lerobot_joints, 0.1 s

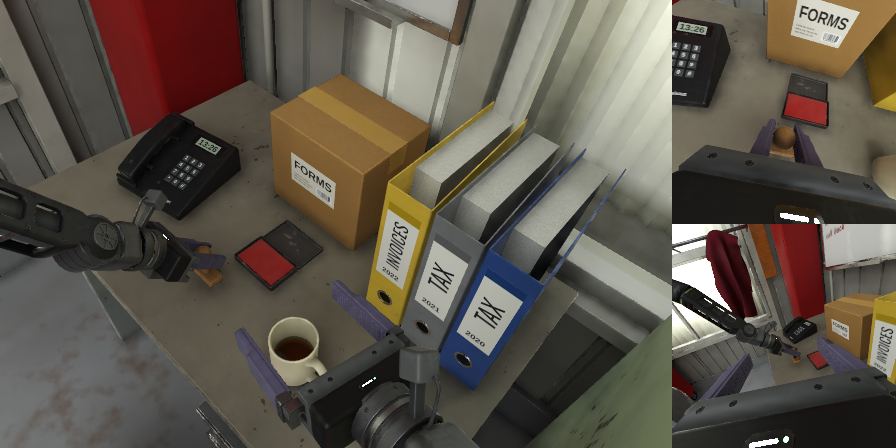R joints 0 -42 -70 137 29 64 60, 286 -360 1012, 80 54 -26, 54 -84 -6, 110. L joints -30 61 1 100 29 -13 132, 560 -197 760, 49 -46 -74, -68 -73 0, 30. Torso joints 503. Camera 11 -371 1486, 65 -6 -75, -3 -100 5
{"right_j1.pos": 0.2, "right_j2.pos": -41.7, "right_j3.pos": -69.8, "right_j4.pos": 137.2, "right_j5.pos": 29.0, "right_j6.pos": 64.4, "right_j7.pos": 60.4, "right_grip.pos": 100, "left_j1.pos": -30.0, "left_j2.pos": 60.9, "left_j3.pos": 1.3, "left_j4.pos": 99.5, "left_j5.pos": 28.9, "left_j6.pos": -13.3, "left_j7.pos": 131.6, "left_grip.pos": 27, "t1.pos": 503.4}

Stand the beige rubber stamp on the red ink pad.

{"right_j1.pos": 0.3, "right_j2.pos": -41.7, "right_j3.pos": -69.7, "right_j4.pos": 137.2, "right_j5.pos": 29.0, "right_j6.pos": 64.4, "right_j7.pos": 60.4, "right_grip.pos": 100, "left_j1.pos": -30.8, "left_j2.pos": 60.0, "left_j3.pos": 0.7, "left_j4.pos": 99.8, "left_j5.pos": 29.9, "left_j6.pos": -12.7, "left_j7.pos": 131.4, "left_grip.pos": 0, "t1.pos": 503.4}
